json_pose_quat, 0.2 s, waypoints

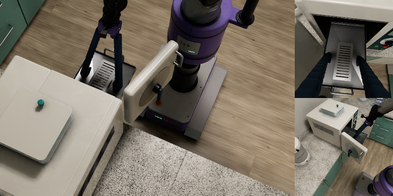R 583 -248 1080, 37 0 -93, -1 -100 0, 124. Camera 1247 193 2652, -39 -13 -91, -41 91 4
{"arm": {"position": [0.583, -0.248, 1.080], "rotation": [0.000, 0.982, -0.007, 0.189], "gripper": 0.124}}

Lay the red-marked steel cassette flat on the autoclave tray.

{"arm": {"position": [0.582, -0.249, 1.087], "rotation": [0.000, 0.982, -0.008, 0.189], "gripper": 0.126}}
